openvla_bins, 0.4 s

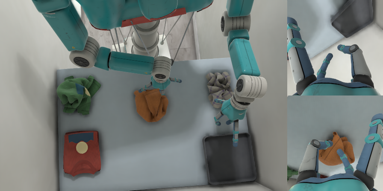R 75 -40 1070, 4 30 95, 24 92 -30, 19, tips 0 -17 121, 94 0 110, 0 16 120, -93 0 111. L 303 103 877, -11 61 79, 98 -6 19, 22, tips 0 17 123, 96 0 109, 0 -18 123, -96 0 109. Base. Camera 1932, 0 -13 -99

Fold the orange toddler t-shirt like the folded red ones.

132 134 155 102 139 140 64 128 124 129 130 128 127 128 132 130 127 128 127 128 128 128 128 128 128 45 128 128 128 128 128 128 128 128 128 128 128 128 128 128 128
